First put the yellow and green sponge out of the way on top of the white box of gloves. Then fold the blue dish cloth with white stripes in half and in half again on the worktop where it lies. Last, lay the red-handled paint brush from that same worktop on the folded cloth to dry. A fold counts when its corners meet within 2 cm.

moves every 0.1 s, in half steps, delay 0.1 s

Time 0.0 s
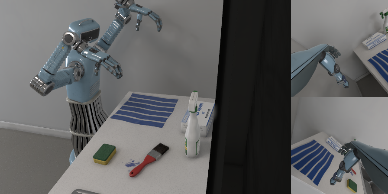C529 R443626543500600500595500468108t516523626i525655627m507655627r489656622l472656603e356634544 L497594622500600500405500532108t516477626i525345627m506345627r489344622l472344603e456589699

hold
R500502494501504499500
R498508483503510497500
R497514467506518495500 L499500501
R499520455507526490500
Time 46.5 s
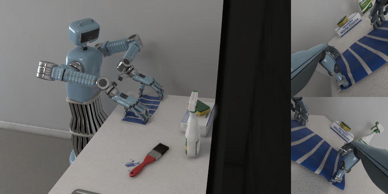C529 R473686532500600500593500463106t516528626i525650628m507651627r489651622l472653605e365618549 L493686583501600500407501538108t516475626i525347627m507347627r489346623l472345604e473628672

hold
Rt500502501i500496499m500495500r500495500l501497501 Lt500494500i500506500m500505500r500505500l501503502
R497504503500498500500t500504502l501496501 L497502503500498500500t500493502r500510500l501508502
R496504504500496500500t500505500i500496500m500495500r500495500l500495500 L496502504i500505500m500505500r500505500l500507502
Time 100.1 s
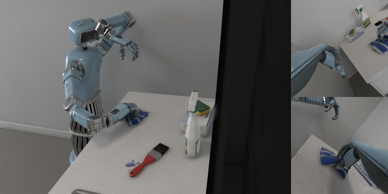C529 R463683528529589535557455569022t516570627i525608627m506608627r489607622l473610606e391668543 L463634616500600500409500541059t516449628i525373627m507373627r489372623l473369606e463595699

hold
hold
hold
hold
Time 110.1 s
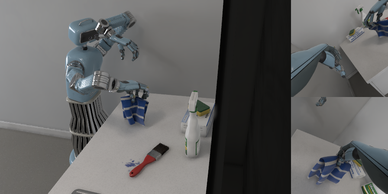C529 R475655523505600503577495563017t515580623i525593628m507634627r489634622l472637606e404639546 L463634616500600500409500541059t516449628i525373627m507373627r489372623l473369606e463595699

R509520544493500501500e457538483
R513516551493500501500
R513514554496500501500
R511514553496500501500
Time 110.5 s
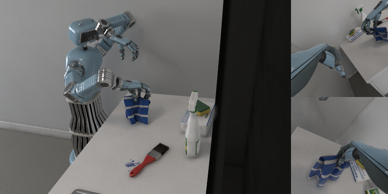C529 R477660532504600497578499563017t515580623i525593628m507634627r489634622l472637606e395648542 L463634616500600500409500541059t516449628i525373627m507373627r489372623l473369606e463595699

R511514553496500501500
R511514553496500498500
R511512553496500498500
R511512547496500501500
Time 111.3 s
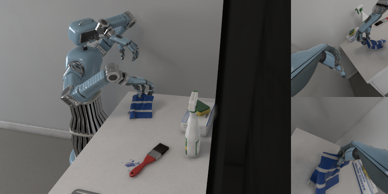C529 R481665550503599490577504563017t515580623i525593628m507634627r489634622l472637606e391654541 L463634616500600500409500541059t516449628i525373627m507373627r489372623l473369606e463595699

hold
hold
hold
hold
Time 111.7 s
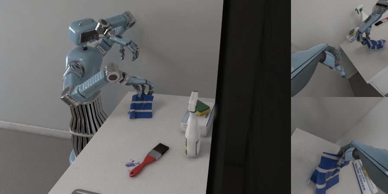C529 R481665550502600491577504563017t515580623i525593628m507634627r489634622l472637606e391654541 L463634616500600500409500541059t516449628i525373627m507373627r489372623l473369606e463595699

hold
hold
hold
hold
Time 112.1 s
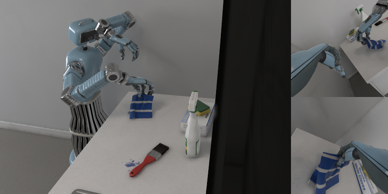C529 R481665550503600491577504563017t515580623i525593628m507634627r489634622l472637606e391654541 L463634616500600500409500541059t516449628i525373627m507373627r489372623l473369606e463595699

hold
hold
hold
hold
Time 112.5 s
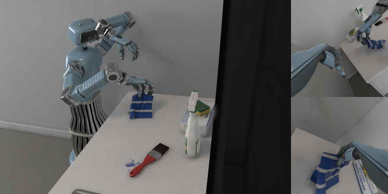C529 R481665550503600491577504563017t515580623i525593628m507634627r489634622l472637606e391654541 L463634616500600500409500541059t516449628i525373627m507373627r489372623l473369606e463595699

hold
hold
R504510513
R506522527497500500500e493504498
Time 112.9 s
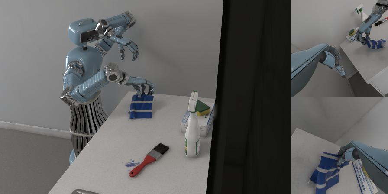C529 R481665550503600491577504563017t515580623i525593628m507634627r489634622l472637606e391654541 L463634616500600500409500541059t516449628i525373627m507373627r489372623l473369606e463595699

R507530534493500501500
R506530536
R507532537496500501500
R509532536496500501500
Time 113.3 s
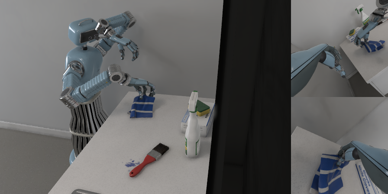C529 R483672557502599487577507563016t515580623i525593628m507634627r489634622l472637606e389655541 L463634616500600500409500541059t516449628i525373627m507373627r489372623l473369606e463595699

R507534534496500501500
R508532531496500501500
R505530528497500500500
R505526523497500500500
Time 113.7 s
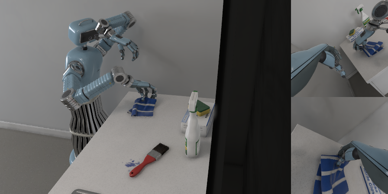C529 R485679564500599483577510562016t515580623i525593628m507634627r489634622l472637606e390658541 L463634616500600500409500541059t516449628i525373627m507373627r489372623l473369606e463595699

R502514514
hold
hold
hold
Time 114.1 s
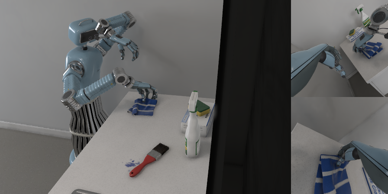C529 R485682566500598482577511562016t515580623i525593628m507634627r489634622l472637606e390660541 L463634616500600500409500541059t516449628i525373627m507373627r489372623l473369606e463595699

R500500500
Rt502499503i500514499m500483500r500482500l500481501
Rt501483505i500525499
Rt501478504i499525498m500484500r500484500
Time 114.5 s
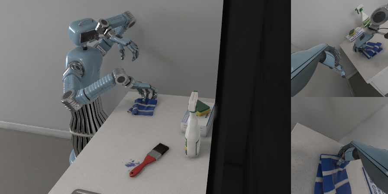C529 R485682566500598482577511562015t516581624i525598627m507625627r489625622l472627607e390660541 L463634616500600500409500541059t516449628i525373627m507373627r489372623l473369606e463595699

Rt500484501i499512499m500491500r500492500l500494499
Rt500497499i500499500l500496499
Rt500504499i501495501
Ri501496501l500499500
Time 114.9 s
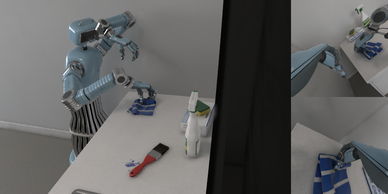C529 R485682566500598482577511562033t517564627i524615627m507613627r489613622l472616606e390660541 L463634616500600500409500541059t516449628i525373627m507373627r489372623l473369606e463595699

hold
R500498503i500499500
R502496514
R505492528
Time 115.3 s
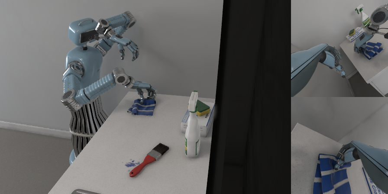C529 R485682567500598482577511562029t517567626i525612627m507612627r489613622l472615606e390660541 L463634616500600500409500541059t516449628i525373627m507373627r489372623l473369606e463595699

R509488536
R509482538
R508464531
R504446521
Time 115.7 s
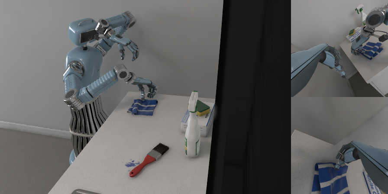C529 R487678574500598482577511562029t517567626i525612627m507612627r489613622l472615606e393659542 L463634616500600500409500541059t516449628i525373627m507373627r489372623l473369606e463595699

R501434513
R501432507
R501442504
R500458503
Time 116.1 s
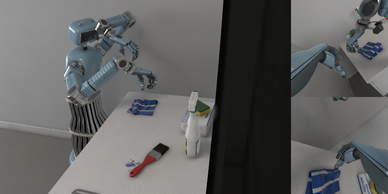C529 R488664577501598482577511562029t517567626i525612627m507612627r489613622l472615606e399654543 L463634616500600500409500541059t516449628i525373627m507373627r489372623l473369606e463595699

R500478503
hold
R500500500
hold
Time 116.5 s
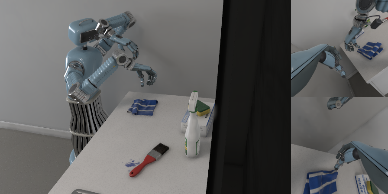C529 R488660577500598482577511562029t517567626i525612627m507612627r489613622l472615606e401651544 L463634616500600500409500541059t516449628i525373627m507373627r489372623l473369606e463595699

R499500496
R496502479501500499500
R496504457504500499500
R491508429506502500500
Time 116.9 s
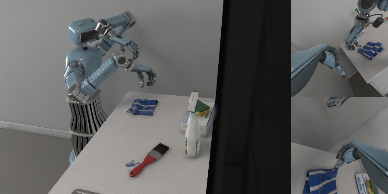C529 R487661574501599483577510563029t517567626i525612627m507612627r489613622l472615606e400651543 L463634616500600499409500541059t516449628i525373627m507373627r489372623l473369606e463595699

R487512408507504502500
R486516398510504502500e478502494
R486520395508504500500e485500495
R488522394508504500500e496500498
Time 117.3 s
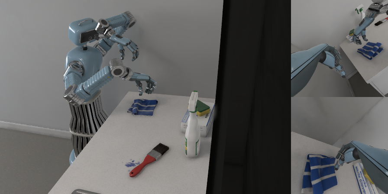C529 R485664554500600490579506561029t517567626i525612627m507612627r489613622l472615606e395653542 L463634616500600499409500541059t516449628i525373627m507373627r489372623l473369606e463595699

R488524396508504500500
R489528401508504500500
R489528406507504502500
R491522429504502502500
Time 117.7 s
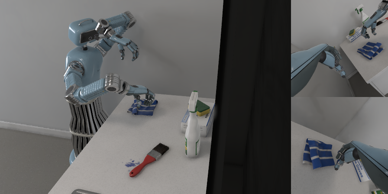C529 R482670532500600498580501560029t517567626i525612627m507612627r489613622l472615606e396653542 L463634616500600499409500541059t516449628i525373627m507373627r489372623l473369606e463595699

R494516453503500500500
R498506477
hold
hold
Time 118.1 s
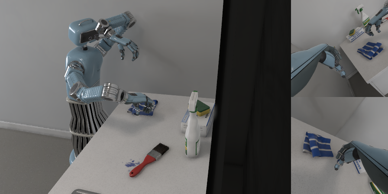C529 R481673523501600501580499559029t517567626i525612627m507612627r489613622l472615606e403650544 L463634616500600500409500541059t516449628i525373627m507373627r489372623l473369606e463595699

hold
hold
hold
R493500504499506501500t499488501i500512500m500511500r500511500l500512500 L505508485501504501500
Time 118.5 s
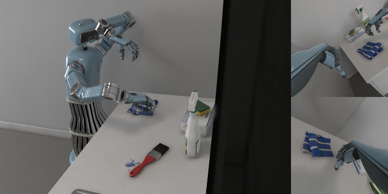C529 R481673523500600500580500559029t517567626i525612627m507612627r489613622l472615606e403650544 L463634616500600500409500541059t516449628i525373627m507373627r489372623l473369606e463595699

R486502511497512503500t499484501i500515500m500515500r500515500 L512518466503508500500
R478502515496514501500l501510499 L519530447506514500500
R474502519496516501500i500506500l500506499 L525536430504520502500
R473502520496518501500l500504500 L531542422506522503500
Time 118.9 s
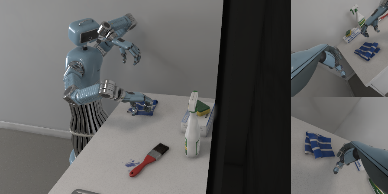C529 R478673525499600497585502552056t516553628i525626627m507626627r489627622l473627606e394653542 L466639608499600503412498548059t516449628i525373627m507373627r489372623l473369606e464598695

R473502520496520504500 L532544417507522502500e511534451
R473502520497518503500e434484494 L529544417506524500500e509534451
R473502520496518501500 L529544420504524502500e507536452
R473502520494518503500 L529544423504522502500
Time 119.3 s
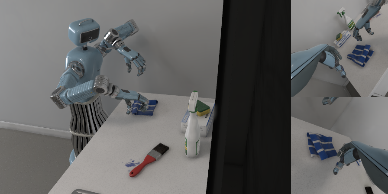C529 R471674529496600494592506539058t516552628i525627628m507627627r489628622l472631606e378653539 L472648590498600509422493562059t516449628i525373627m507373627r489372623l473369606e467606684

R475502521497518503500 L528544424503522500500
R474502519497518503500 L526544429504522499500
R471502519496518504500 L526542431504522499500
R473502520494518503500 L525540436504522499500
